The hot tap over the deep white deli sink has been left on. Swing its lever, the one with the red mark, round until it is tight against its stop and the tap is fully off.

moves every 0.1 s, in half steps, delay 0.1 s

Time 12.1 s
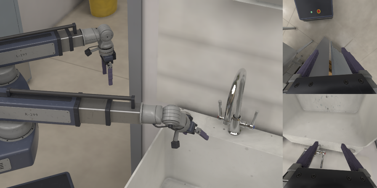C539 R556817578545579543417518553080e503767554 L464830686500600500465500594080e440767678

hold
hold
hold
hold
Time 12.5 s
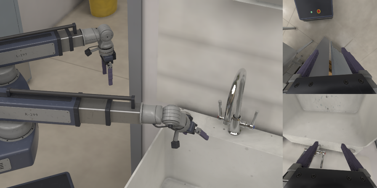C539 R556817578545579543417518553080e503767554 L464830686500600500465500594080e440767678

hold
hold
hold
hold
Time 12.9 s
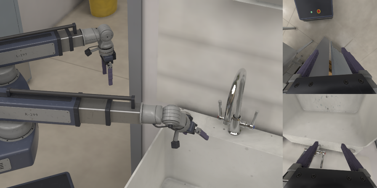C539 R556817578545579543417518553080e503767554 L464830686500600500465500594080e440767678

done
